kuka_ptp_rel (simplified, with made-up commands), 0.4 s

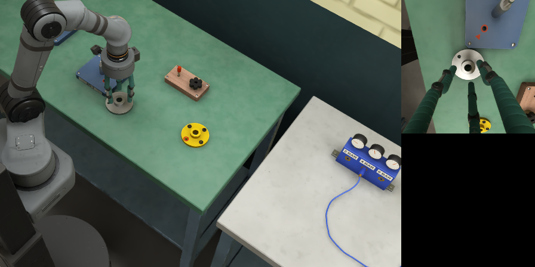R joints -50 70 16 118 -15 55 10, 447 14 54, -1 0 -100, 71 71 0, 56. Torso joints 691. Base. Camera -292 -707 1401, 49 26 -83, 59 -80 9

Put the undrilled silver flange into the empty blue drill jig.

PTP_REL {A1 -0.18, A2 0.07, A3 0.57, A4 0.31, A5 0.31, A6 -1.04, A7 0.41}
